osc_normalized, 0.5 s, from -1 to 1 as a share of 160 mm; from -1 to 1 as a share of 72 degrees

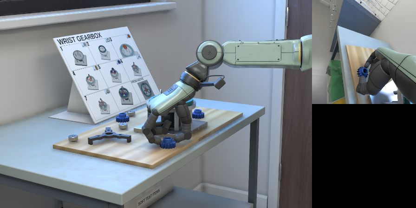R 389 256 20, 1 2 -100, 57 82 2, 21, tips 22 28 129, 23 82 131, 8 53 89, -13 49 80. Camera -422 1288 451, 62 -75 -24, -78 -63 -2

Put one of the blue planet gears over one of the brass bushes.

[0.000, -0.001, 0.068, 0.000, 0.000, 0.000, 0.91, 0.001, 0.026, -0.007, 0.004, -0.017, -0.002, 0.002, -0.001, -0.044, 0.000, 0.000, -0.038]
